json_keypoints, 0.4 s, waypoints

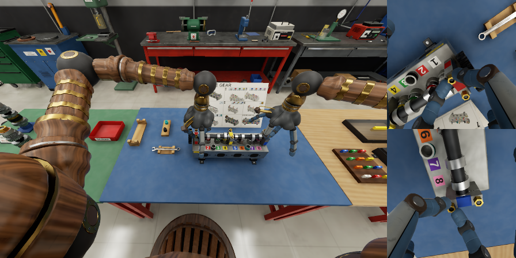R 582 -292 179, 0 0 -100, 66 -76 0, 8, tips 0 -14 178, 123 0 174, -1 14 179, -120 0 175. L 522 70 178, -2 8 -100, -34 94 8, 9, tips 0 15 178, 117 0 177, 0 -14 178, -116 0 177. Base. Head 10 48. Camera 114 12 689, 65 12 -75, 18 -98 0
{"right": {"points": [582.0, -292.5, 299.2, 573.0, -281.7, 179.2, 591.5, -303.1, 179.2], "thumb": [0.0, -14.3, 178.4], "index": [123.0, 0.0, 173.8], "middle": [-0.6, 13.6, 178.7], "ring": [-120.3, 0.0, 175.5]}, "left": {"points": [524.2, 60.4, 297.7, 517.4, 83.5, 179.3, 527.2, 56.6, 177.0], "thumb": [0.0, 14.5, 178.3], "index": [116.7, 0.0, 176.7], "middle": [-0.5, -13.8, 178.0], "ring": [-115.7, -0.1, 176.8]}, "base": [0.0, 0.0, 0.000], "head": [0.176, 0.841]}

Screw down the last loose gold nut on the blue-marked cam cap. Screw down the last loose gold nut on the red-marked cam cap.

{"right": {"points": [582.6, -292.7, 299.8, 575.4, -285.1, 179.9, 589.1, -299.7, 179.8], "thumb": [0.0, -12.2, 177.4], "index": [121.9, 0.0, 174.9], "middle": [-0.6, 11.6, 177.7], "ring": [-120.0, 0.0, 175.2]}, "left": {"points": [523.6, 59.9, 299.0, 518.7, 79.2, 180.3, 526.1, 60.7, 178.6], "thumb": [0.0, 12.5, 177.3], "index": [115.5, 0.0, 177.4], "middle": [-0.5, -11.8, 176.9], "ring": [-116.4, -0.1, 177.3]}}
